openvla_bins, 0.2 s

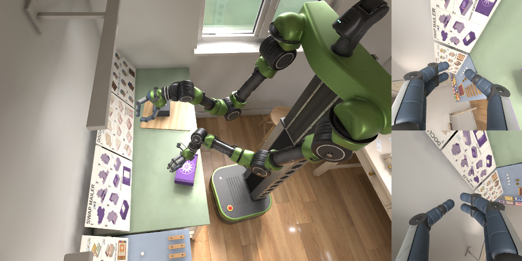R -248 -64 1011, -69 68 25, 72 66 21, 10, tips 0 -13 144, 12 15 145, -12 14 146. L -128 209 1217, -72 69 -10, 21 35 92, 29, tips 0 24 145, 12 -23 146, -12 -23 147. Base. Camera 1387, 6 -52 -85

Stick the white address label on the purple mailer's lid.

128 128 128 128 128 128 10 128 127 129 128 128 128 128 128 129 127 111 121 121 111 137 60 128 128 128 128 128 128 128 128 128 128 128 128
